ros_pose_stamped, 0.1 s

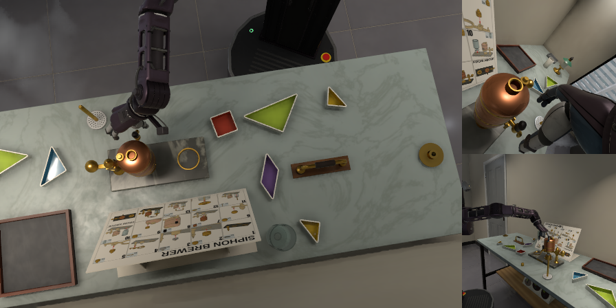R 674 -285 202, 1 -1 -100, 64 -77 1, 69, tips 13 -1 105, 20 81 106, 6 80 105, -9 34 55, -18 33 50. Base. Camera 815 53 1266, -16 -6 -98, -36 93 0
pose: {position: {x: 0.6745, y: -0.2851, z: 0.2017}, orientation: {x: 0.941, y: 0.337, z: 0.001, w: 0.006}}
gripper: {position: 0.0687}
thumb: {thumb_x: 0.0126, thumb_y: -0.0010, thumb_z: 0.1054}
index: {index_x: 0.0197, index_y: 0.0807, index_z: 0.1058}
middle: {middle_x: 0.0058, middle_y: 0.0798, middle_z: 0.1055}
ring: {ring_x: -0.0085, ring_y: 0.0342, ring_z: 0.0552}
little: {little_x: -0.0178, little_y: 0.0332, little_z: 0.0502}
base: {forward: 0.0000, left: 0.0000, turn_left: 0.000}

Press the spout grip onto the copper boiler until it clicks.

pose: {position: {x: 0.6763, y: -0.2843, z: 0.2182}, orientation: {x: 0.926, y: 0.376, z: 0.011, w: 0.024}}
gripper: {position: 0.0784}
thumb: {thumb_x: 0.0127, thumb_y: -0.0060, thumb_z: 0.1047}
index: {index_x: 0.0196, index_y: 0.0854, index_z: 0.1052}
middle: {middle_x: 0.0057, middle_y: 0.0848, middle_z: 0.1050}
ring: {ring_x: -0.0086, ring_y: 0.0343, ring_z: 0.0552}
little: {little_x: -0.0176, little_y: 0.0333, little_z: 0.0502}
base: {forward: -0.0001, left: -0.0001, turn_left: -0.001}
